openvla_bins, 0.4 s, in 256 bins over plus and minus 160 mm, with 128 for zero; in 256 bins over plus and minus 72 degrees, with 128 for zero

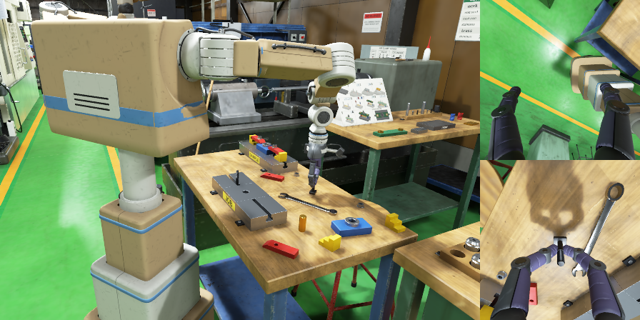R 252 78 1138, -2 94 35, -46 30 -83, 4, tips 0 -10 145, 0 11 146. L -489 -230 1394, -2 94 35, 87 18 -46, 126, tips 0 75 146, 0 -74 147. Base. Camera 520, 1 -94 -35

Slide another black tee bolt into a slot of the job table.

129 96 116 128 128 128 0 128 125 130 128 133 131 128 128 128 128 128 128 255 128 128 128 128 128 128 128 128 128
